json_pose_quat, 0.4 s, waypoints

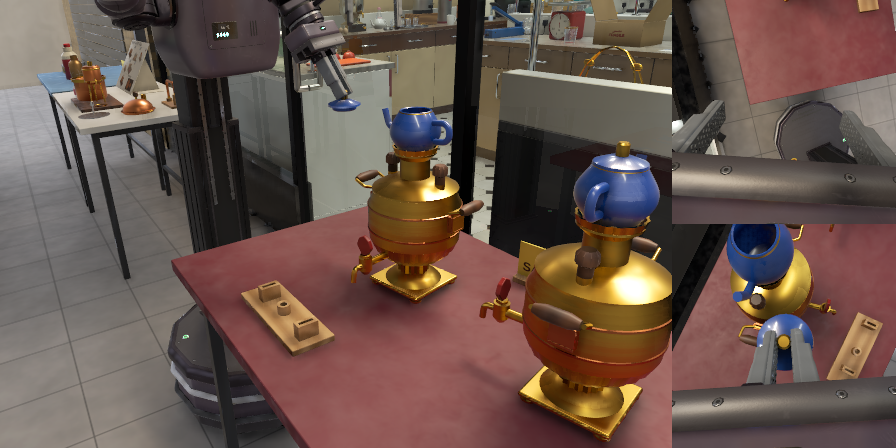R 612 -68 374, 46 20 -86, 38 -93 -1, 12. L 343 261 462, 33 -28 -90, -42 -90 12, 110. Base. Camera 1359 -682 540, -72 57 -40, 63 77 -4
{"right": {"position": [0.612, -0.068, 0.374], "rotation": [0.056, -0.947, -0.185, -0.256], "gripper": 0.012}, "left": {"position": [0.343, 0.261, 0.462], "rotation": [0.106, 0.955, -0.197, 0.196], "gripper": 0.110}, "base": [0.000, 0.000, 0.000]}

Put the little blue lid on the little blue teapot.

{"right": {"position": [0.688, -0.020, 0.406], "rotation": [0.055, -0.947, -0.185, -0.257], "gripper": 0.000}, "left": {"position": [0.343, 0.262, 0.462]}}
